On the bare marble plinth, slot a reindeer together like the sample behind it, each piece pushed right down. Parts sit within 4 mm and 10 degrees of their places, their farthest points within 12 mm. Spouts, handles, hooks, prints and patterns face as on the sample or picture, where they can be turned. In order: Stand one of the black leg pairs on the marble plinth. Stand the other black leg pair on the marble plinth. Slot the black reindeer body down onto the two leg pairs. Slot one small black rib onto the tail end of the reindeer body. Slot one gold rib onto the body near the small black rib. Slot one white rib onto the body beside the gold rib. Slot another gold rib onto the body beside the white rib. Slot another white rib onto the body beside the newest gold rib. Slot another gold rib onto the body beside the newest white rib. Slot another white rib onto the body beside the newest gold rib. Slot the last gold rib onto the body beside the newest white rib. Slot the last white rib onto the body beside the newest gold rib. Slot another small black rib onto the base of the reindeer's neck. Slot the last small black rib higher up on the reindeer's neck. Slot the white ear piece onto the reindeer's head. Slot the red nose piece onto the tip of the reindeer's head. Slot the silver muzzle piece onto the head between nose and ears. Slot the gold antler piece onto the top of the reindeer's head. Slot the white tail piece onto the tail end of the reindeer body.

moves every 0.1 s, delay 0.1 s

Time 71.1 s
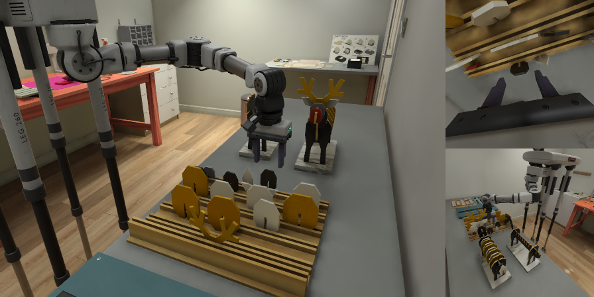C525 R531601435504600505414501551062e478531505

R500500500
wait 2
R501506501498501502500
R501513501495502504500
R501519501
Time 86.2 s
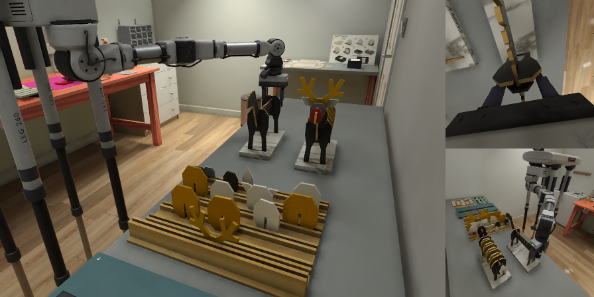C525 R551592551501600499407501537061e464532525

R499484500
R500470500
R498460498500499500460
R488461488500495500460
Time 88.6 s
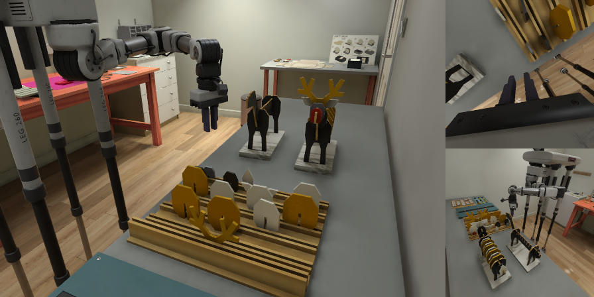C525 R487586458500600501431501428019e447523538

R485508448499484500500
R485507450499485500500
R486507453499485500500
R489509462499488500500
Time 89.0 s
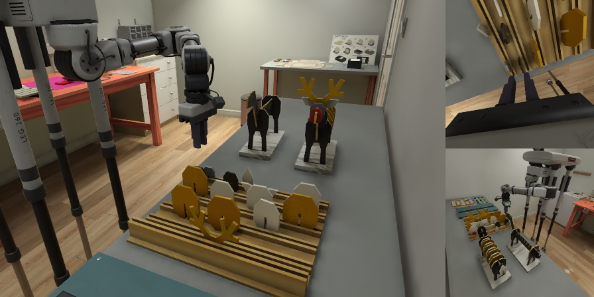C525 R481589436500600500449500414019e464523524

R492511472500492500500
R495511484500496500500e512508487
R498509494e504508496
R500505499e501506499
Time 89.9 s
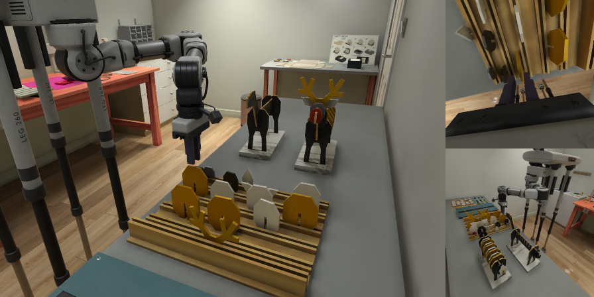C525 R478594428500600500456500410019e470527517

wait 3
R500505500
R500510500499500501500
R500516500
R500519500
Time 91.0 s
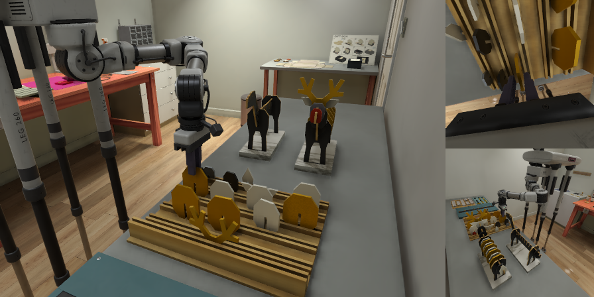C525 R478603428499600499456499410019e471531517

R499500500500500500482
R500500500
hold
hold
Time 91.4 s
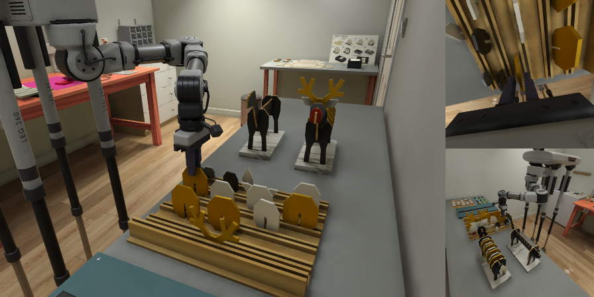C525 R478603428499600499456499410009e471531517

hold
hold
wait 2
R500490500
R500478501
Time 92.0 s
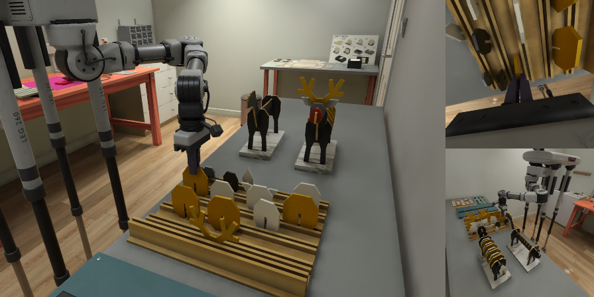C525 R478603428499600499456499410004e471531517

R500465502
R501456505
R505452513
R509453523500499500500e481481517
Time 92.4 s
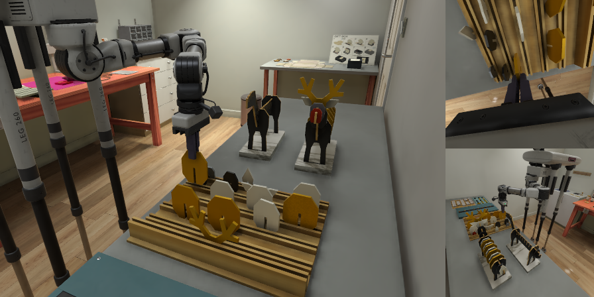C525 R479586430499600499456499410004e467521520

R513460534
R516469542
R518479548501499500500
R519486550
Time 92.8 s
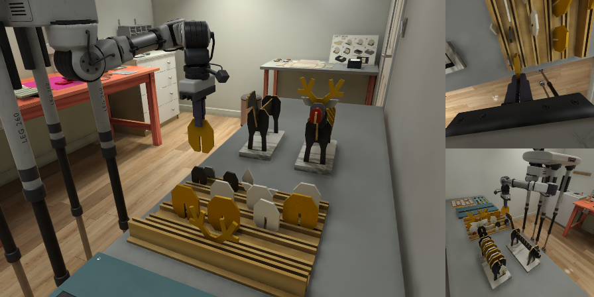C525 R485570445499600499457499410004e454517532

R520490551500499500500
R520491552500499500500
R520491552
R520491551501499500500
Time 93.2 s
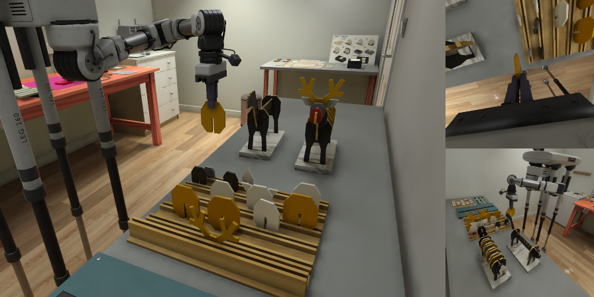C525 R493566468499600499458499409004e440518542

R520491551e479505511
R520491552e479493508
R520491551500499499500e480483505
R521491550
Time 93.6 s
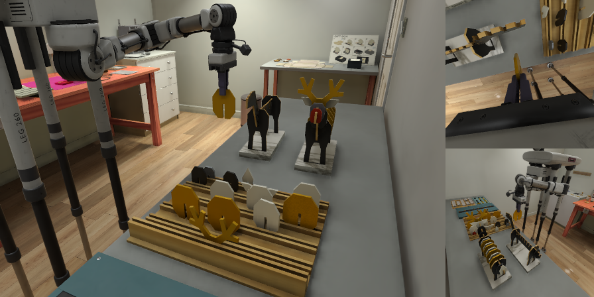C525 R502562491499600499459499409004e430515545

R524491549501499500500
R528491548501499500500
R532491545
R534491542501499499500
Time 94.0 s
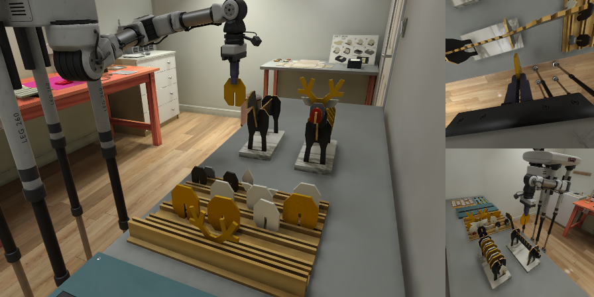C525 R513558512499600499460499408004e431514545

R538491538
R542491536
R545492533501499500500
R545494530
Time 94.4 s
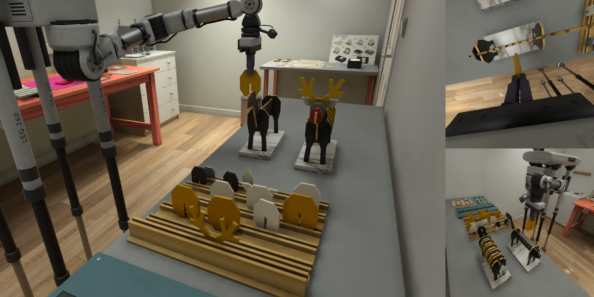C525 R529554529499600499461499408004e444512538

R540501525501499499500
R533507520
R522513513
R511516505
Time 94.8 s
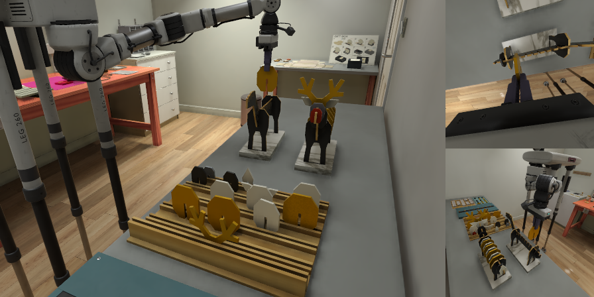C525 R545555540500600500462500407004e458514528

R504514501
R502509499
R501506499
R500505499
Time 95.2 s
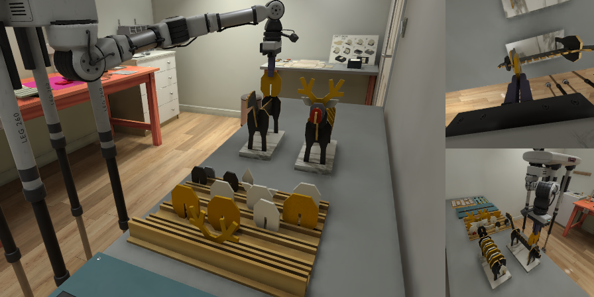C525 R546560541500600500462500407004e458516529

R500503500
hold
hold
hold
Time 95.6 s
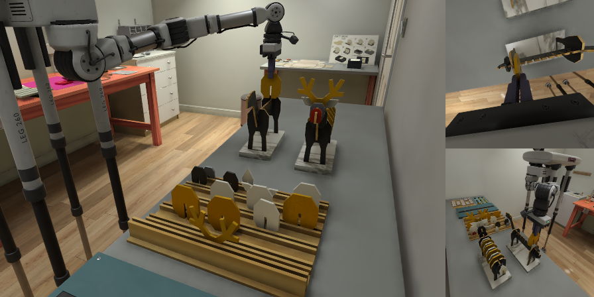C525 R546561541500600500462500407004e458516529

R500503500499500500500
R500505500
R500507500
R500509500
R500513500
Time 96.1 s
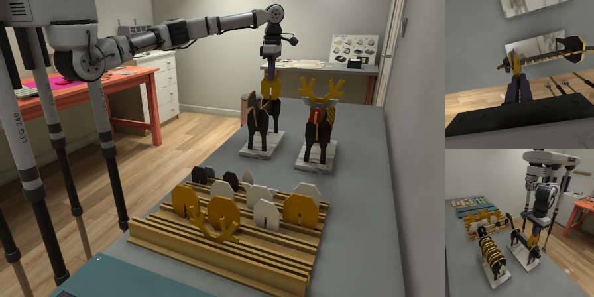C525 R546564541500600499462499407004e458518529

R500517500
R501524501500500501500
R501529501
R501531500
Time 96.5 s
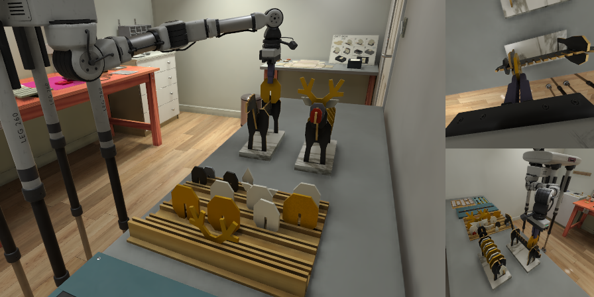C525 R546568541500600499462499407004e458520530

R500529500
R500527501
R501526501
R501525501
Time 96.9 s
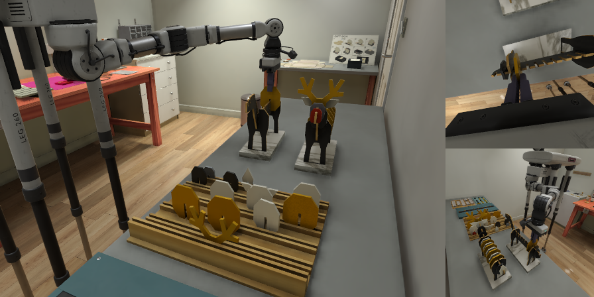C525 R546576541500600499462499407004e457524530

R501523500
R500522500
R500520501
R501514501
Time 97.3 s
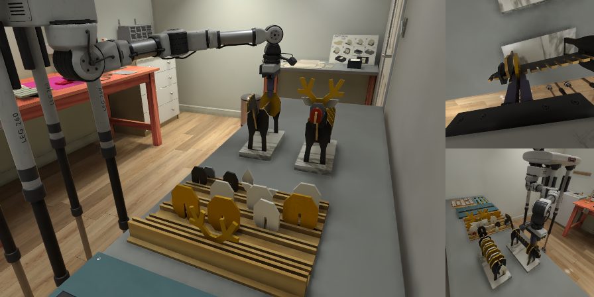C525 R546581541500600500462500407004e457526531

R501509501
hold
hold
R500512501
R500517501
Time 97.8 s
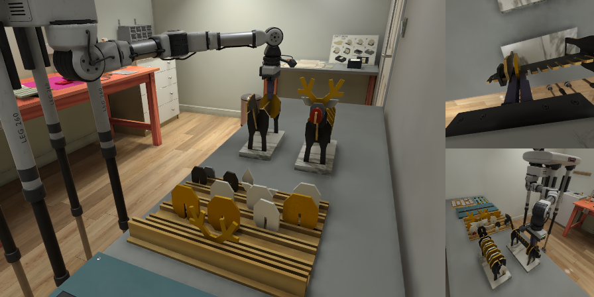C525 R546582541500600500462500407004e457527531

R500518501
R501515501
hold
R500513501
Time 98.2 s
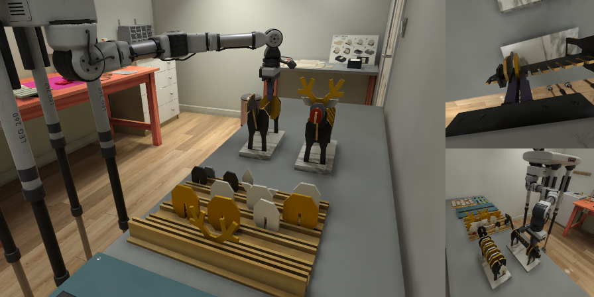C525 R546583541500600500462500407004e457527531

R500509501
R500504501
R500503500
hold
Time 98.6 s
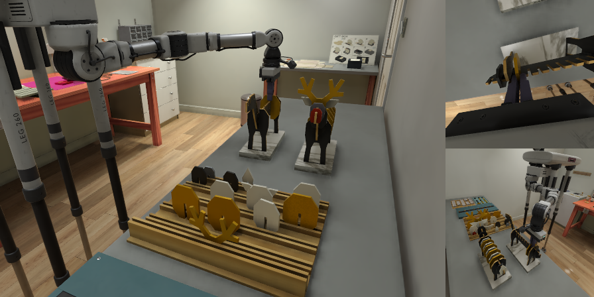C525 R546583541500600500462500407004e457527531

hold
R500503501500500500510
R500503501500500500509
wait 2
R500499500
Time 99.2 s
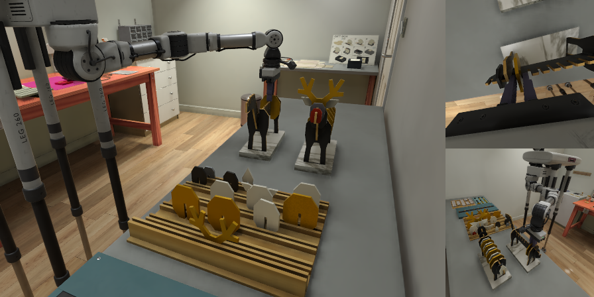C525 R546584541500600500462500407014e457527531

R500488500
R500474498
R498467485
R495469469500500500505
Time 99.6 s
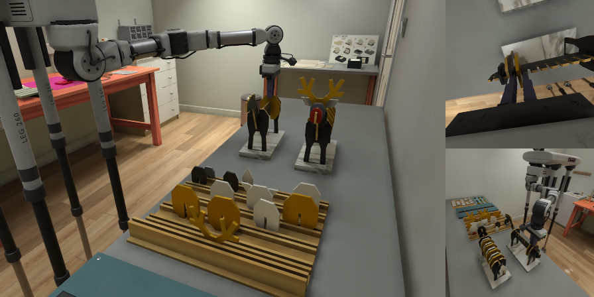C525 R546576540500600500462500407013e457523531

R493479457
R492490449
R492496445
R492498445
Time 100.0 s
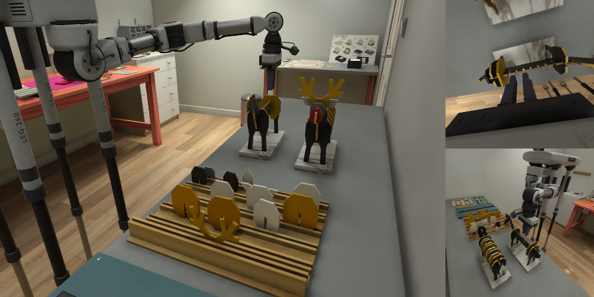C525 R543568520500600500462500407018e455519532

R491498445e505500496
R491498445e509500493
R492498444e510499491
R492498445500501500500e514500488
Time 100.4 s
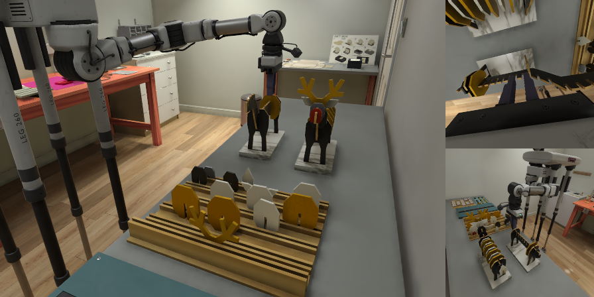C525 R540568496500600500462500407018e458518529

R491498445e515498486
R491498445e516497484
R493497445
R495497445
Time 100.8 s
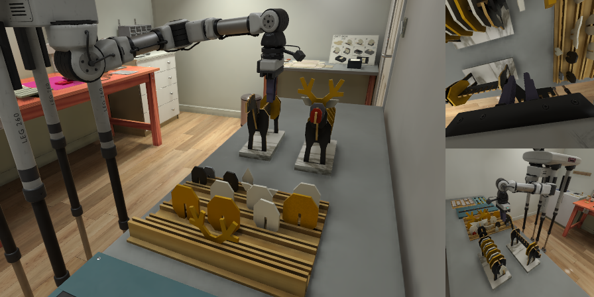C525 R536567472500600501462501408018e465517522

R498498444
R501498445
R506498445
R510498446501500500500
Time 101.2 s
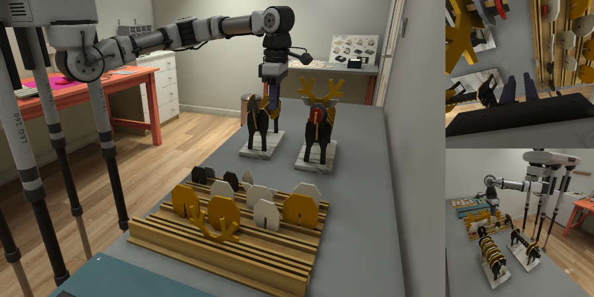C525 R536565448500600500462500408018e475516509

R515498447
R519499448500500500500
R522504450
R523512453
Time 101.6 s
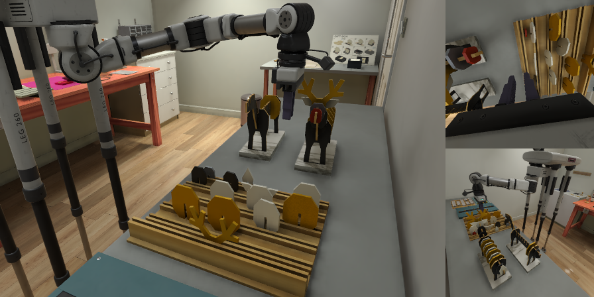C525 R543565424499600501462501408018e484515487

R520527460
R515540470
R510548483
R505549493
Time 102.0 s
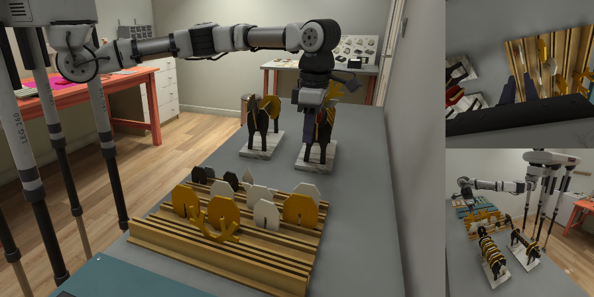C525 R551578409499600501462501408018e489523471

R503542499
R501533500
R500522501
R500514501
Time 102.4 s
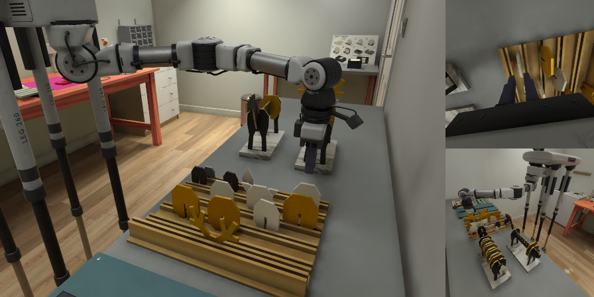C525 R552595408500600501461501408018e489531471

R501506500
R500502500
hold
hold
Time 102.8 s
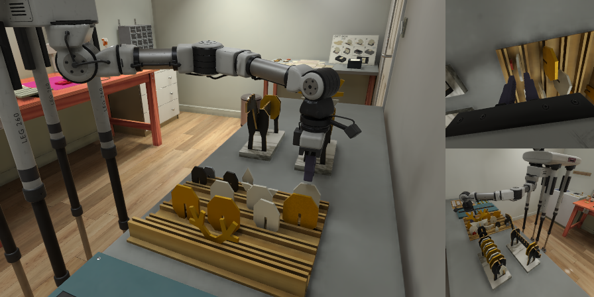C525 R552597408500600501462501408018e489532471

R500504500
R499509500499501500500
R499514500
R500516501
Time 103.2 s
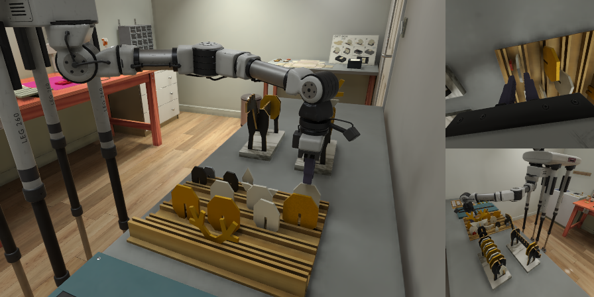C525 R552601408500600500461500408018e489533472

R500513500
R500508500
hold
R500501500
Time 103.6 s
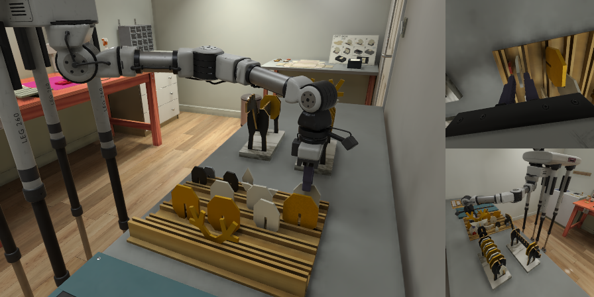C525 R552605408500600500461500408018e489535471

R500500500500500500482
hold
R500500500
hold
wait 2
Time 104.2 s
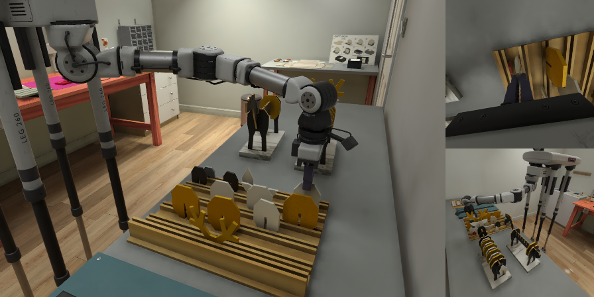C525 R552605408500600500461500408005e489535471

hold
hold
R500490500
R499478501
R492468507
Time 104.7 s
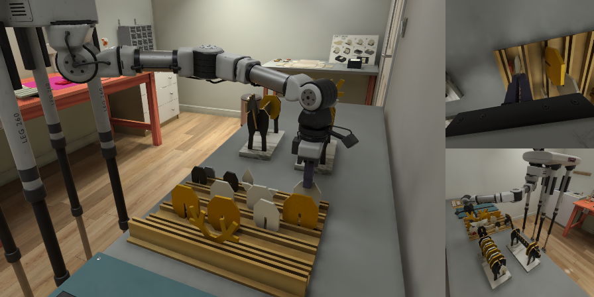C525 R552600408500600500461500408004e489533472

R485465514
R476468523e493486537
R468474530
R464478534
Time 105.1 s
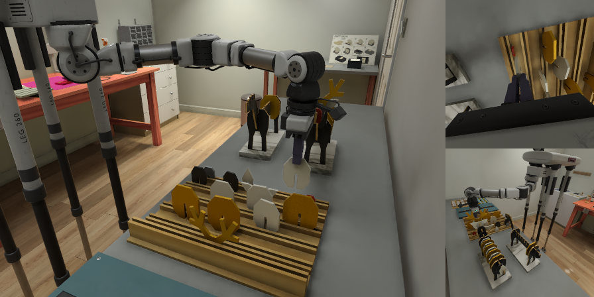C525 R542587417501600500461500408004e486526488

R463480534
R463481534
R463481535
R463481535
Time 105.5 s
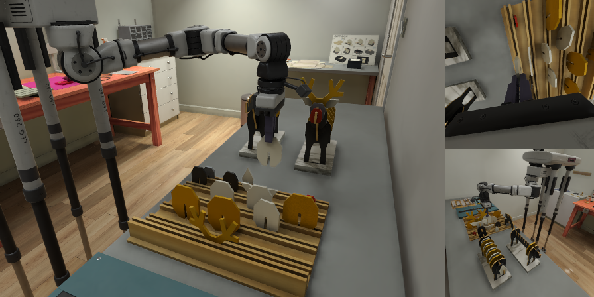C525 R526578432501600500461500408004e476521507

R463481535
R464481534
R463480534499499501500
R463480535e465496535
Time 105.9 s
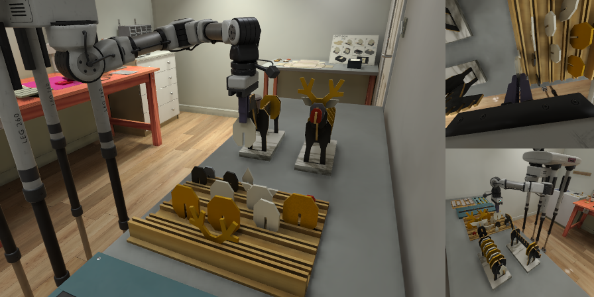C525 R509569447500600499461500408004e463516524

R465481536
R469482539
R476482543
R488483547
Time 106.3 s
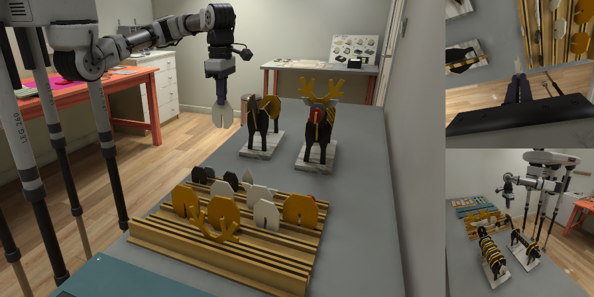C525 R496561464500600499462499408004e445514538

R500486549
R514489549e471486511
R524493546e482485505
R531495543
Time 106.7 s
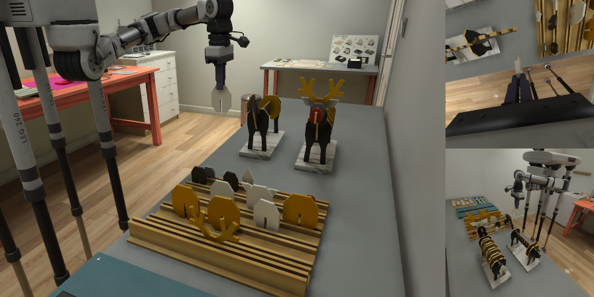C525 R500556484499600499462499408004e433511543

R534497541
R536497541
R536497540
R536497540
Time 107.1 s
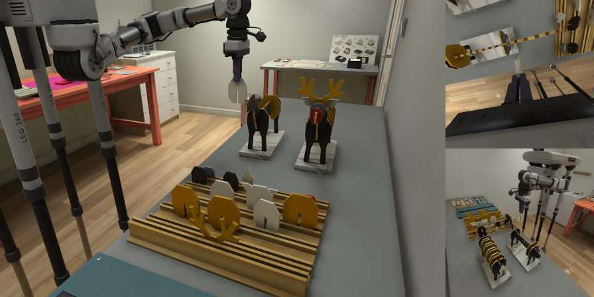C525 R515555503499600499462498408004e436512542

R536498540
R536498540
R536498539501499499500
R536498539
